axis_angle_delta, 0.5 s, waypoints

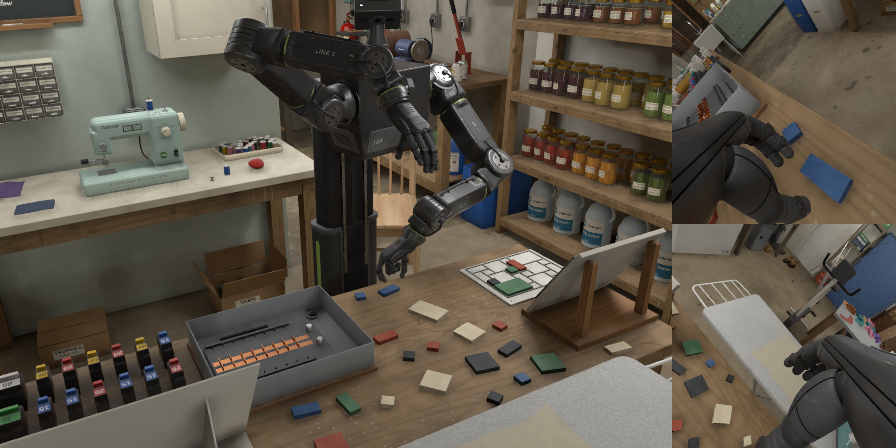R 490 -289 461, 0 0 -100, 100 0 0, 81, tips 13 -10 103, 18 89 104, 3 90 105, -11 90 102, -24 88 86. L 281 -152 59, 0 1 -100, 41 91 1, 38, tips 12 -14 105, 20 -65 106, 5 -65 105, -8 -34 55, -18 -33 50. Base. Camera 1303 -1120 837, -73 56 -41, 62 78 -3

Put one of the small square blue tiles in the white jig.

right position: 0.0 0.0 0.0; rotation: -0.11 -0.84 0.53 0.1
left position: -4.5 -7.0 -1.7; rotation: -0.12 -0.07 -0.99 3.7; gripper: 3.8; thumb: 0.0 0.0 0.0; index: 0.0 0.0 0.0; middle: 0.0 0.0 0.0; ring: 0.0 0.0 0.0; little: 0.0 0.0 0.0
